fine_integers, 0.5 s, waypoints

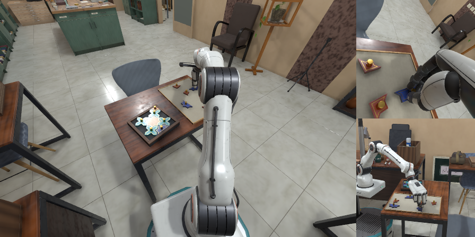R 778 -313 44, 0 0 -100, 88 -48 0, 4, tips 21 53 177, 34 77 179, 9 80 178, -14 57 94, -30 55 85. Base. Camera 16 125 612, 64 -26 -73, -37 -93 0
77800,-31254,4362,26996,16038,-29,435,2130,5292,17707,3389,7739,17865,867,7975,17825,-1404,5678,9367,-2997,5506,8469,0,0,0

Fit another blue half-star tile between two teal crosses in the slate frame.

77675,-31002,6353,26999,16039,-33,0,2130,5592,17607,3289,7539,17765,867,7875,17725,-1403,5806,8960,-3005,5624,8148,-4,5,0
